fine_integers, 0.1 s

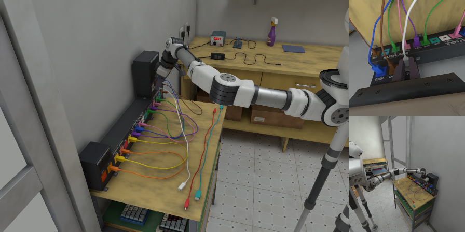R 926 -186 151, 39 0 -92, 0 100 0, 13. Base. Camera 525 847 721, 25 -79 -56, -96 -29 -2
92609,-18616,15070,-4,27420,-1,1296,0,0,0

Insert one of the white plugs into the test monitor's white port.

93145,-18611,15068,-13,27395,-1,0,-13,1,-1
